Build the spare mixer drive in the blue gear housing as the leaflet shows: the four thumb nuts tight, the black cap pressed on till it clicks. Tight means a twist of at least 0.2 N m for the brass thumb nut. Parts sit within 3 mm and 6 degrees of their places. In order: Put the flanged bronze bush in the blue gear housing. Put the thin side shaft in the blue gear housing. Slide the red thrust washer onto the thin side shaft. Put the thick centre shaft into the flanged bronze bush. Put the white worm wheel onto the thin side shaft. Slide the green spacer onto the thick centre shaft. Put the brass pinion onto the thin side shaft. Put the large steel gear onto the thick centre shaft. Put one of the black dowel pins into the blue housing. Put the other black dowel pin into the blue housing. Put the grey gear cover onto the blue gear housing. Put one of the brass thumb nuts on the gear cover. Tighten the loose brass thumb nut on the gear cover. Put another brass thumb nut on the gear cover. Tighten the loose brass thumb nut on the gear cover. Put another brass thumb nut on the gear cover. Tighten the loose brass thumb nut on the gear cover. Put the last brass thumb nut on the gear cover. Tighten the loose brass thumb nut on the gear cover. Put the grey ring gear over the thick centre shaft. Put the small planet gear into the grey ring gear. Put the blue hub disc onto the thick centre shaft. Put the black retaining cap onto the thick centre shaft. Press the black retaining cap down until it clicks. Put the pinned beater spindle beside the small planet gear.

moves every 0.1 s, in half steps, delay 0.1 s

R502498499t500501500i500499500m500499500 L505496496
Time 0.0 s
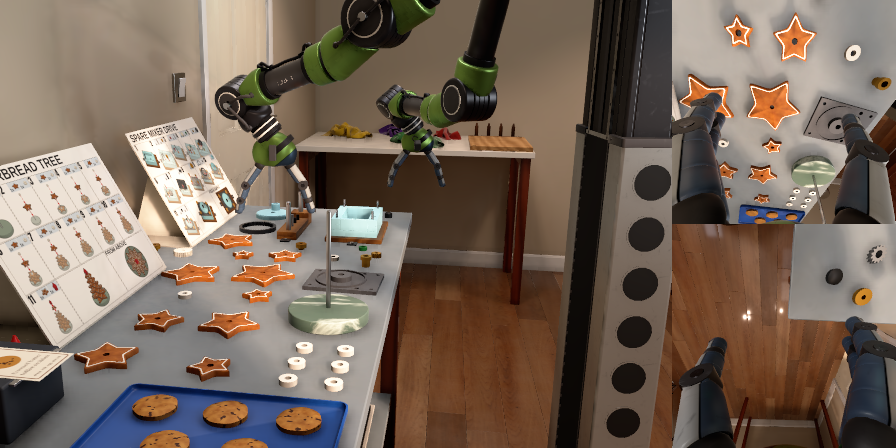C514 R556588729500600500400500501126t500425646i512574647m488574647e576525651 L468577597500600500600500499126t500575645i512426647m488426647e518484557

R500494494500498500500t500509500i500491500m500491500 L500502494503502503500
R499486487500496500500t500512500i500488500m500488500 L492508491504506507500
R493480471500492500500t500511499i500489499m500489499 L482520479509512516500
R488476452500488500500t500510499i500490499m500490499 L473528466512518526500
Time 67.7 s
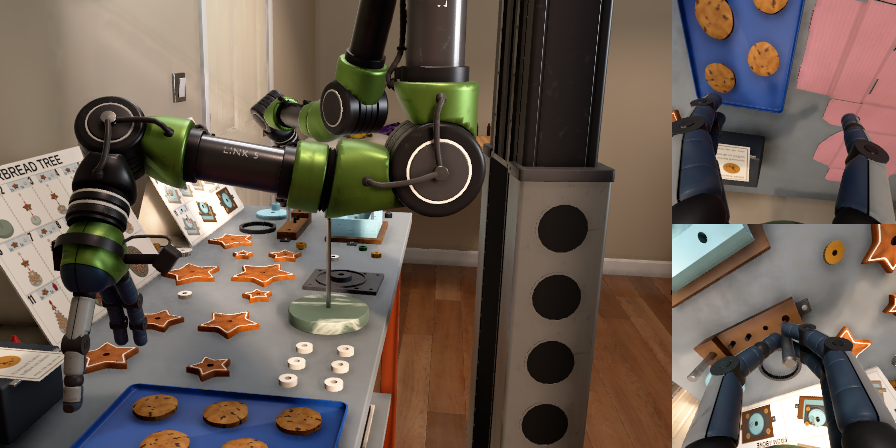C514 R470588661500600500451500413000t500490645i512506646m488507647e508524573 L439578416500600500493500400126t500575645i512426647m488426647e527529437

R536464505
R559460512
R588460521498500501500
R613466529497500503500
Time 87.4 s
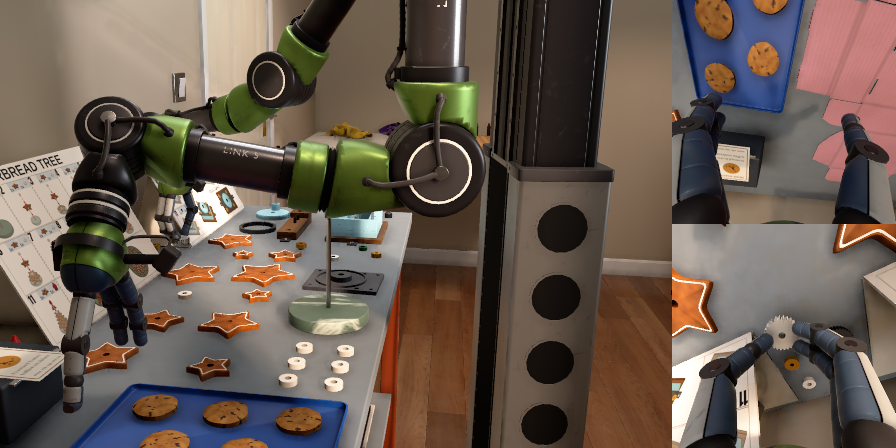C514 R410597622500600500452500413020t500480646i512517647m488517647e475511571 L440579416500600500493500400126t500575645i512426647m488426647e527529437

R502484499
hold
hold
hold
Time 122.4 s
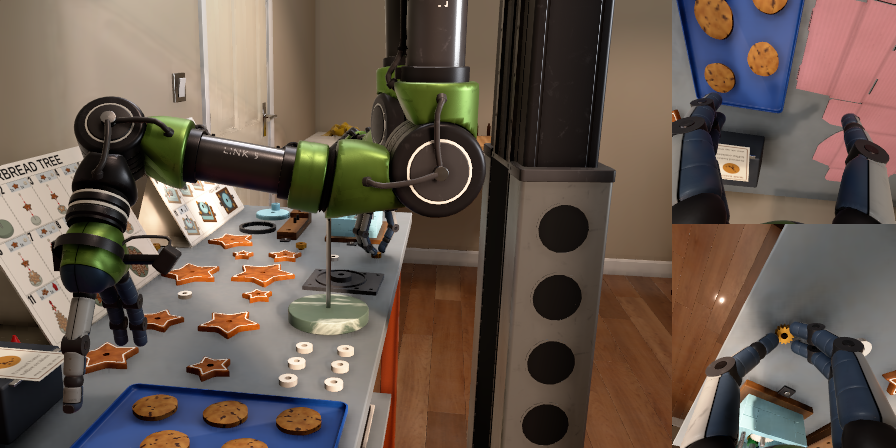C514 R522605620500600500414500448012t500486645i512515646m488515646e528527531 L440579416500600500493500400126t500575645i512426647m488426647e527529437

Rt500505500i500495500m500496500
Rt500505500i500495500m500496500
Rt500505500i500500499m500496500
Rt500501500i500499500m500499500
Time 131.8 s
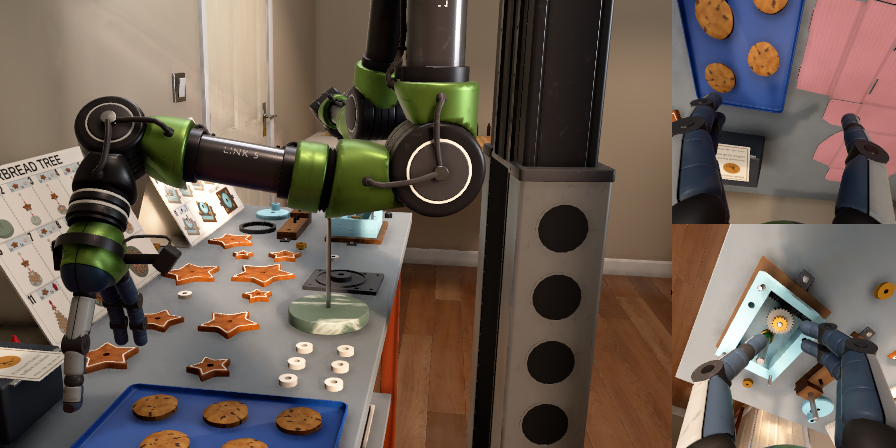C514 R509586661500600500416500446043t500469645i512529647m488529647e518526569 L440578416500600500493500400126t500575645i512426647m488426647e527529437

R393480450500460500500
R379484444498452501500
R371488440498444501500
R367492439498438501500
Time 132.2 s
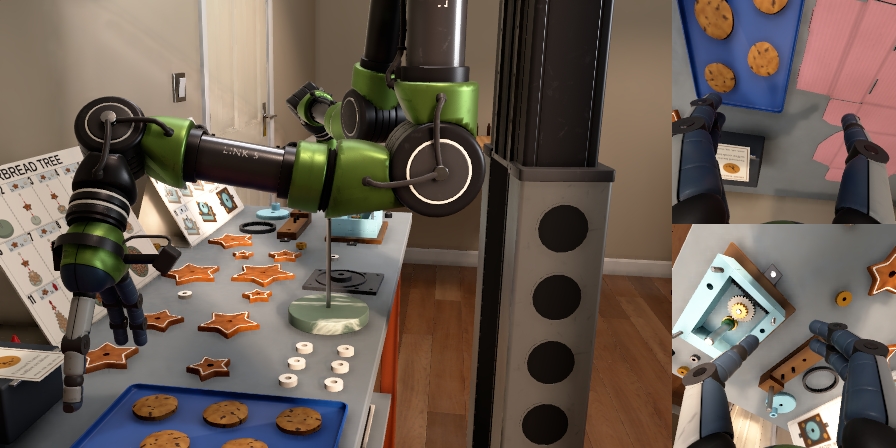C514 R493583654501600500428501431055t500463645i512535646m488536647e517527564 L439579416500600500493500400126t500575645i512426647m488426647e527529437

R367494439500434503500
R367498439500432503500
R368500437500430503500
R368500440500428503500
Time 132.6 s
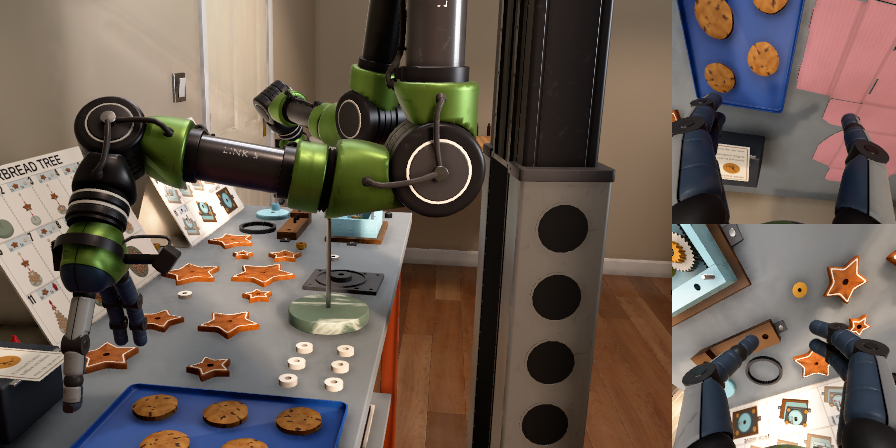C514 R471582645501600500457500410055t500463645i512536646m488536647e515528559 L439579416500600500493500400126t500575645i512426647m488426647e527529437

R369502439498426501500
R368504440498426501500
R368506440498426501500
R369506442500426503500
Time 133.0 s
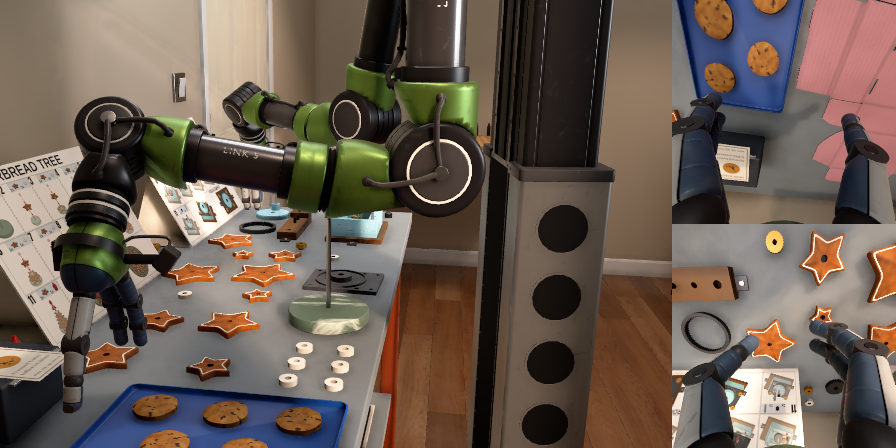C514 R450582635501600500496500400055t500463645i512536646m488536647e512527559 L439579416500600500493500400126t500575645i512426647m488426647e527529437

R366508441500428503500
R368510440500430503500
R365512440500432503500
R365516440500436503500
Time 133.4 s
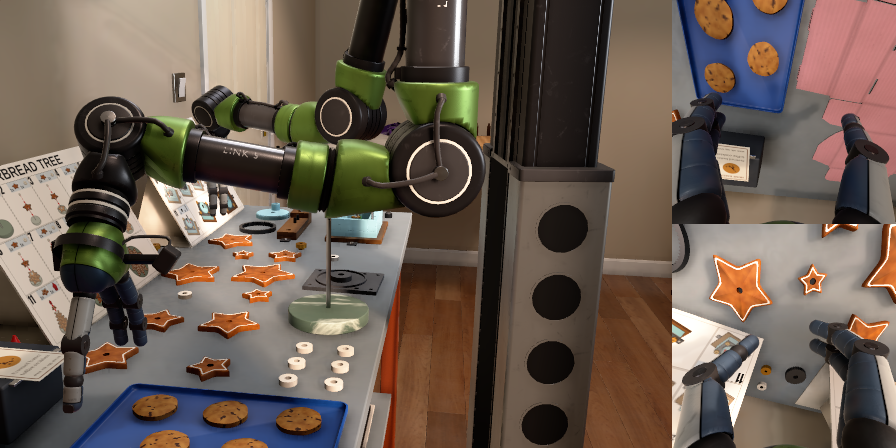C514 R428584625501600500536500407055t500463645i512536646m488536647e505526560 L439579416500600500493500400126t500575645i512426647m488426647e527529437

R365520440500440503500
R371526443498448501500
R383530448498456501500
R408534458498466501500
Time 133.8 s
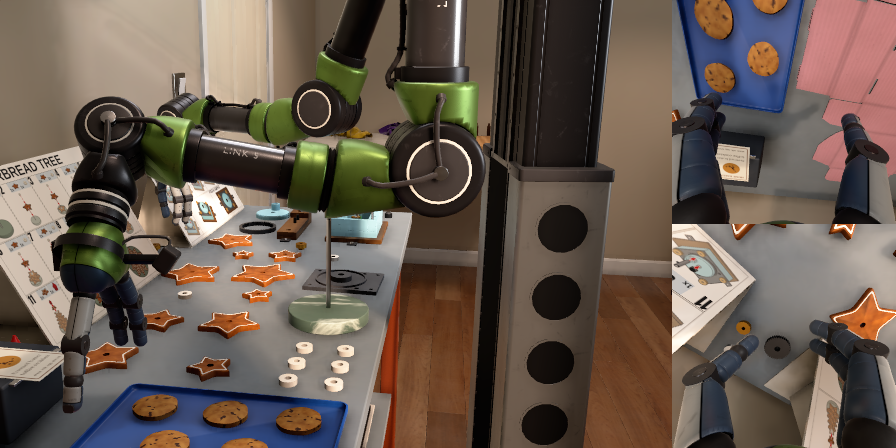C514 R406587616501600500566500425055t500463645i512536646m488536647e494522563 L439579416500600500493500400126t500575645i512426647m488426647e527529437

R434538470500476503500
R463536482500486503500
R485532492
R497522497
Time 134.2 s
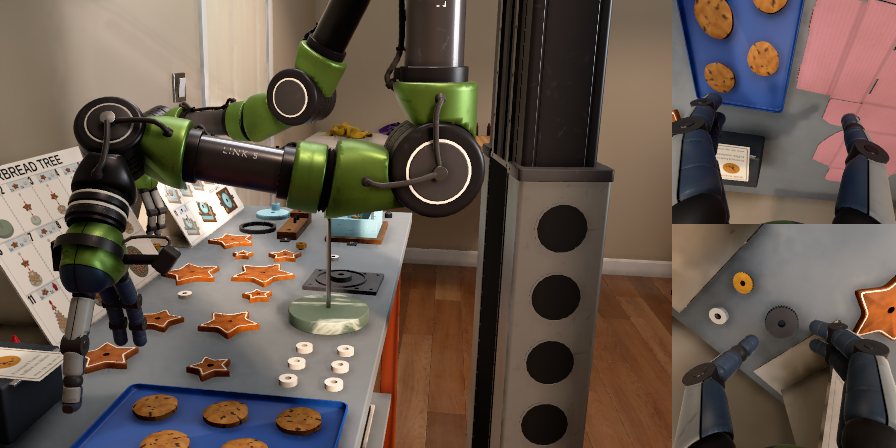C514 R393594610501600500577499436055t500463645i512536646m488536647e484518565 L439579416500600500493500400126t500575645i512426647m488426647e527529437

R502512499
R500506500
hold
hold
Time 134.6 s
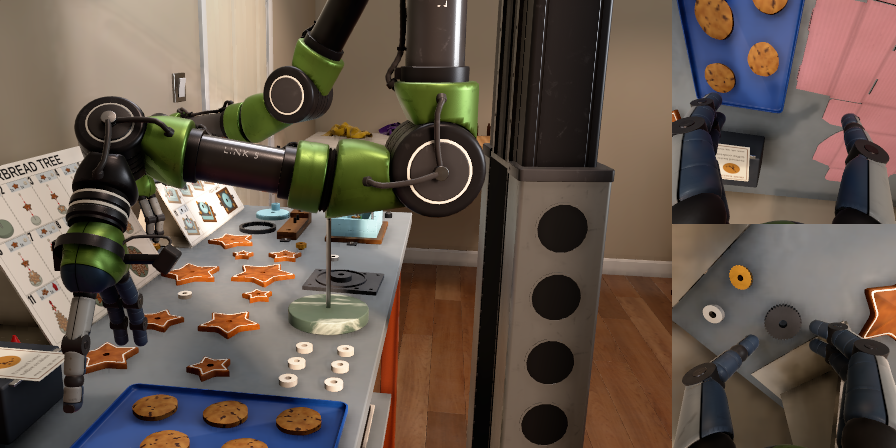C514 R393597609500600500577500437055t500463645i512536646m488536647e483517565 L440579416500600500493500400126t500575645i512426647m488426647e527529437

hold
hold
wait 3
R503506500
R503516500
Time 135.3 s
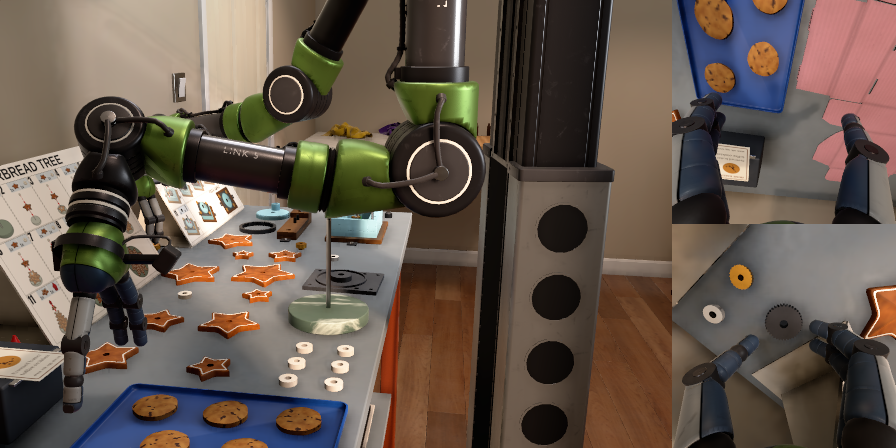C514 R392597610500600500577500437055t500463645i512536646m488536647e482517565 L440579416500600500493500400126t500575645i512426647m488426647e527529437

R503530500
R503538500
R503536500
R502526499
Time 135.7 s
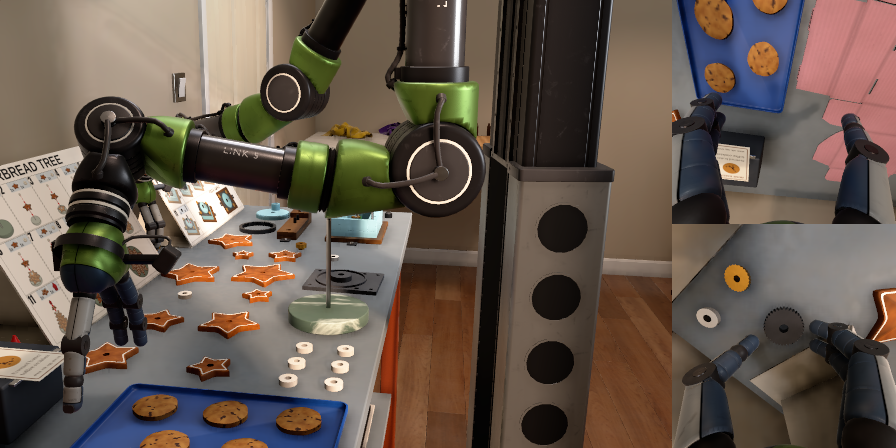C514 R392601610500600500577500437055t500463645i512536646m488536646e481516566 L439579416500600500493500400126t500575645i512426647m488426647e527529437

R502516499
hold
R502504499
hold
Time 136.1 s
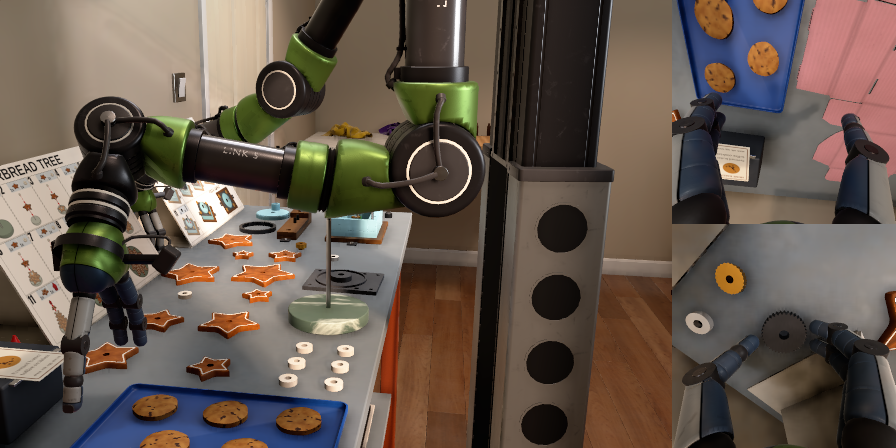C514 R392605610500600500577500437055t500463645i512536646m488536647e479515567 L439579416500600500493500400126t500575645i512426647m488426647e527529437

hold
hold
Rt500504500i500496500m500496500
Rt500505500i500495500m500495500
Rt500505500i500495500m500495500
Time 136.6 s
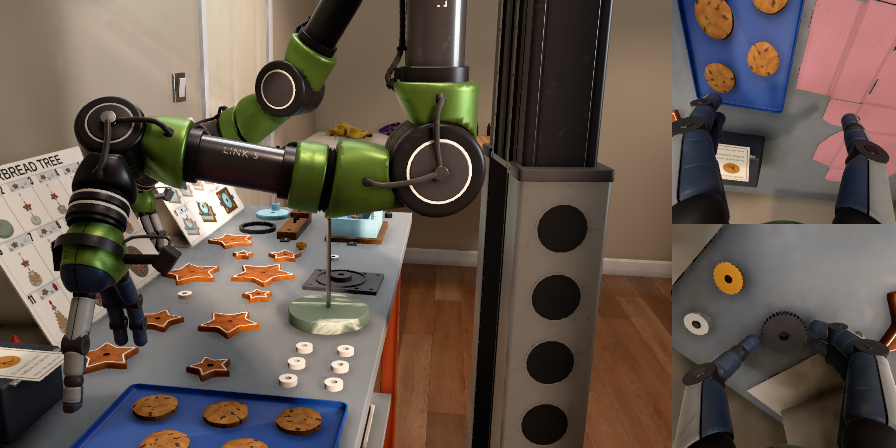C514 R392605610500600500577500437054t500464645i512535646m488535647e479515567 L439579416500600500493500400126t500575645i512426647m488426647e527529437

Rt500505500i500495500m500495500
Rt500505500i500495500m500495500
Rt500505500i500495500m500495500
Rt500505500i500495500m500495500
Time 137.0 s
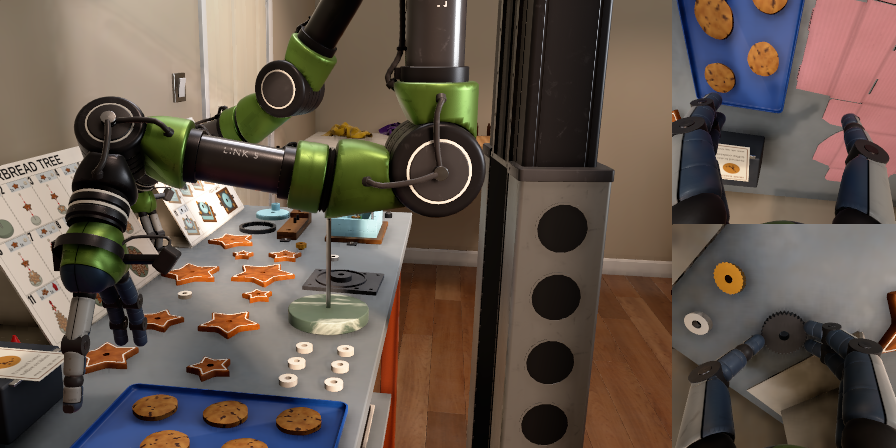C514 R392605610500600500577500437042t500470645i512529647m488529647e479515567 L439579416500600500493500400126t500575645i512426647m488426647e527529437

Rt500505500i500495500m500495500
Rt500505500i500495500m500495500
Rt500505500i500501500m500499500
Rt500501499i500498499m500498499
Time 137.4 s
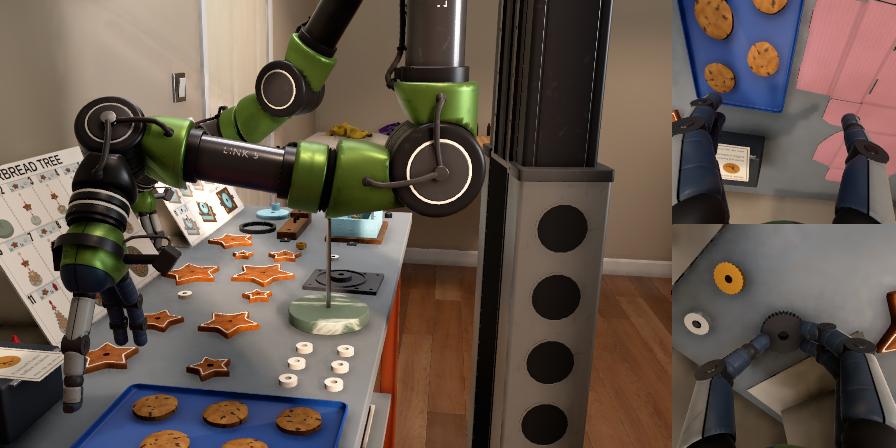C514 R392605610500600500577500437032t500475646i512525647m488525647e479515567 L440579416500600500493500400126t500575645i512426647m488426647e527529437

Rt500505499i500496499m500496499
Rt500506498i500494499m500494499
R503496500
R503494500m500494498
R503490500
R502484499i500494498
R502478499
R502474499
